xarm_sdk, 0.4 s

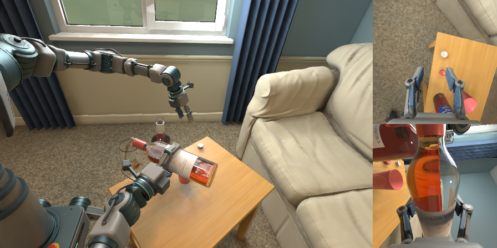R 543 55 733, 62 79 0, 4 -3 100, 72. L 610 379 662, 33 3 -94, 64 -75 19, 52. Camera 517 -371 1174, 10 80 -59, 99 -10 4
right.set_servo_cartesian([543.1, 55.1, 733.4, 90.3, -2.7, 141.9])
right.set_gripper_position(640)
left.set_servo_cartesian([610.1, 378.5, 662.0, 168.3, -15.4, 43.7])
left.set_gripper_position(457)

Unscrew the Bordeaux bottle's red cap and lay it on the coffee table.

right.set_servo_cartesian([542.9, 55.0, 735.2, 90.2, -2.3, 141.9])
right.set_gripper_position(553)
left.set_servo_cartesian([609.7, 378.5, 662.5, 168.3, -15.4, 43.7])
